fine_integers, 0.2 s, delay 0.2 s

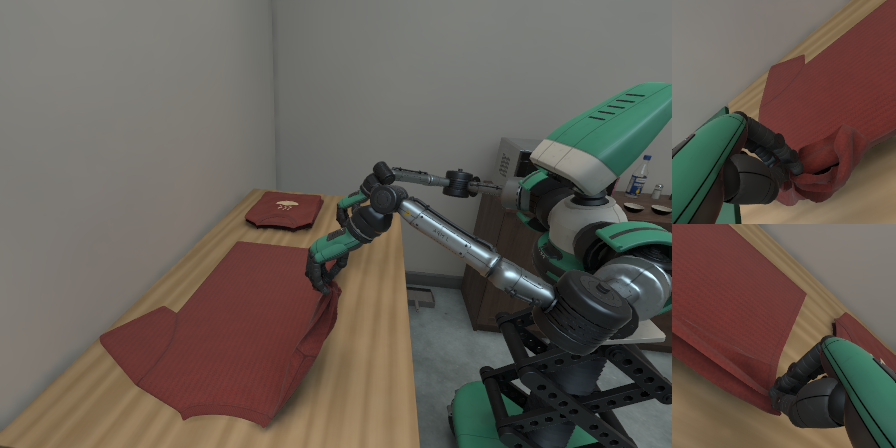R 682 -210 913, 0 -1 -100, 100 0 0, 0, tips 16 45 124, 22 52 126, 6 50 125, -13 47 122, -28 49 109. L 677 282 1019, -1 -1 -100, -100 -1 1, 0, tips 15 -56 118, 27 -49 124, 4 -58 126, -13 -48 122, -28 -51 109. Base. Camera 603 891 1434, 10 -90 -42, -99 -13 4
68226,-20971,91274,22187,22185,-145,0,1568,4536,12381,2224,5227,12628,592,5023,12542,-1251,4736,12187,-2775,4906,10949,67683,28158,101910,22179,-22020,-75,0,1527,-5559,11838,2735,-4943,12405,372,-5785,12603,-1264,-4848,12181,-2800,-5065,10945,0,0,0

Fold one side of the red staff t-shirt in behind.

66748,-20980,90751,22188,22177,-152,0,2025,8077,10262,1858,2862,11492,467,3963,11894,-1252,4739,12191,-2775,4985,10949,64294,28147,100598,22188,-22010,-77,0,1903,-7402,10589,1916,-3608,11719,462,-4423,11949,-1264,-4841,12180,-2794,-5061,10945,-25,0,0
